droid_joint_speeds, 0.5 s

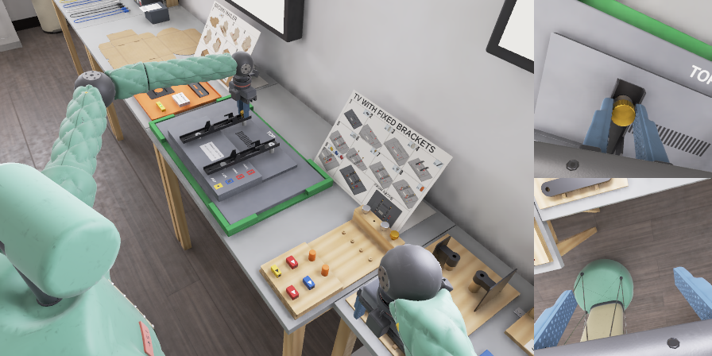R joints 103 68 -79 133 -70 103 -112, 519 -293 290, 0 0 -100, 0 -100 0, 110. L joints 100 69 -105 77 95 -85 17, 804 709 91, 0 0 -100, 16 -99 0, 23. Torso joints 573. Camera 161 -462 1019, 39 61 -69, 84 -54 0

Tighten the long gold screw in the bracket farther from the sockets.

[0.00, 0.00, 0.00, 0.00, 0.00, 0.00, 0.00, 0.00, -0.06, 0.00, 0.08, -0.01, -0.03, -0.03, -2.05, 0.87, -0.002]
